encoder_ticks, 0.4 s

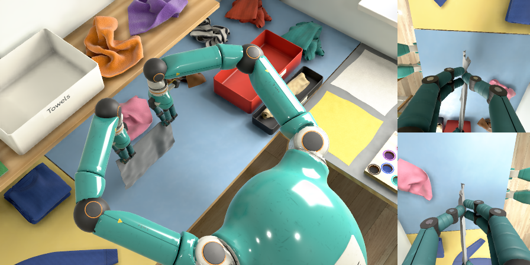R joints 134 50 -79 81 -69 98 63, 539 -66 240, -4 1 -100, -100 0 4, 0, tips 0 -7 144, 12 7 146, -12 7 146. L joints 133 58 -80 86 -70 98 59, 541 123 240, -2 -1 -100, 100 0 -2, 0, tips 0 6 144, 12 -7 146, -12 -6 146. Torso joints 359. Base. Camera -251 590 1614, 40 -41 -82, -75 -65 -4
3567,2614,1148,2973,1261,3164,2759,0,0,-7,144,12,7,146,-12,7,146,3557,2710,1139,3029,1256,3164,2715,0,0,6,144,12,-7,146,-12,-6,146,359,0,0,2048

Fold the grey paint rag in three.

3567,2614,1148,2973,1261,3164,2760,0,0,0,141,12,1,143,-12,1,143,3556,2709,1139,3026,1256,3164,2713,0,0,-1,141,12,-1,143,-12,0,143,359,0,0,2048
